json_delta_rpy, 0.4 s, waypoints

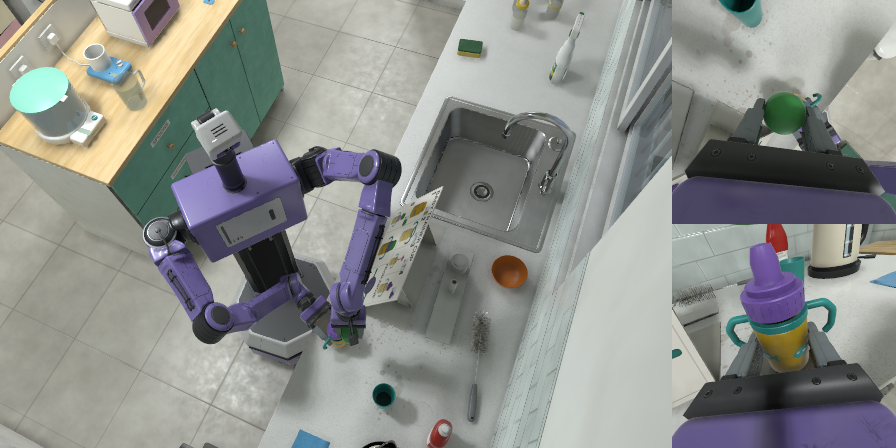R 465 91 41, 93 30 -21, 31 -95 0, 60. L 516 116 179, 16 -9 -98, -47 -88 0, 52. Base. Camera 940 -27 1735, -43 15 -89, 44 89 -6

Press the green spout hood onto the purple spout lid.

{"right": {"position": {"x": 0.0, "y": -0.1, "z": -0.1}, "grip": 0.53}, "left": {"position": {"x": -43.8, "y": -26.0, "z": -32.0}, "rotation": {"roll": 1.1, "pitch": 1.5, "yaw": 6.8}, "grip": 0.46}}
